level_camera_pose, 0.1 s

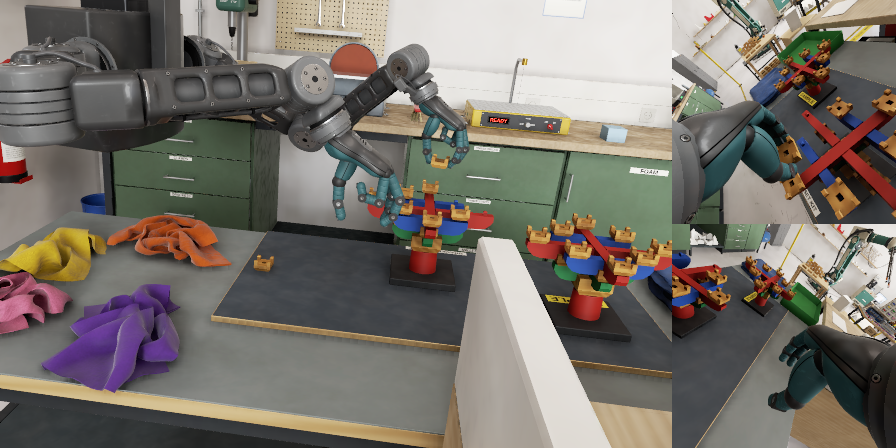R 65 298 883, 0 100 0, 100 0 -7, 54, tips 15 12 125, 24 81 126, 7 82 126, -10 40 66. L 256 288 1266, -2 100 1, -96 -2 29, 32, tips 15 -21 124, 24 -68 125, 7 -68 125, -10 -43 55. Base. Camera 549, 2 34 94, 100 -7 0
R516575471500600500600500493054t500500500i500500500m500500500r500500500 L564572566498600501404498529032t500500500i500500500m500500500r500500500 B500500500

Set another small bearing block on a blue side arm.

R516575471499600500600501492055m500501500 L573580562499600502402499518017t501489498i499505499m500505499
